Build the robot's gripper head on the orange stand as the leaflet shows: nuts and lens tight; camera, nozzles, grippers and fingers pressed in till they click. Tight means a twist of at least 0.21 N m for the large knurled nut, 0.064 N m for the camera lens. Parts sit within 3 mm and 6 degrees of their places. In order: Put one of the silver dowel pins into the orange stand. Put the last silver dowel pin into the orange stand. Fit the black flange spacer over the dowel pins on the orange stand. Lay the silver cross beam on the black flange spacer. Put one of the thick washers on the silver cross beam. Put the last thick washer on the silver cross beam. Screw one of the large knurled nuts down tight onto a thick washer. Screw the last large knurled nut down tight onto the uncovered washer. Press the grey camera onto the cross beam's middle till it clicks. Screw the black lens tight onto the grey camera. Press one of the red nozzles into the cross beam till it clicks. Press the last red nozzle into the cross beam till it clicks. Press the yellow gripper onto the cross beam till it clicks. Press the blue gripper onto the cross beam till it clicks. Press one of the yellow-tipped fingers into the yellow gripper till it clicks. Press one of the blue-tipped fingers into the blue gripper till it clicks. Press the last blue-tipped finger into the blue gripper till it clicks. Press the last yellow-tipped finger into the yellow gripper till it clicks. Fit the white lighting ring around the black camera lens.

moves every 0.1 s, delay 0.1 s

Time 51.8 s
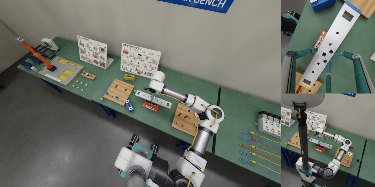C562 R525709355500600501539499592052t500453699i517515698m478515698e594641294

R499502499e499501501
R498503499e500501500
R498503499e499502501
R498503499e501504500
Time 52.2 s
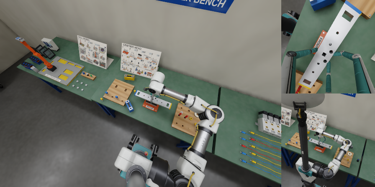C562 R525711355500600501539499592052t500453699i517515698m478515698e595641294

R499503499e501504500
R499503499e501504500
R499503499t500538491i496473494m504477495e499503501
R499503499e499503501
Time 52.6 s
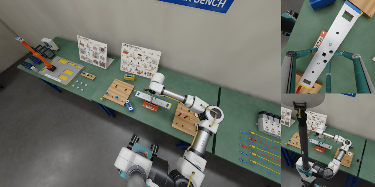C562 R525713354500600501539499592052t500453699i517515698m478515698e595642294

R499503499e499503501
R499503499e501505500
R498503499e501505500
R498501499e499503501
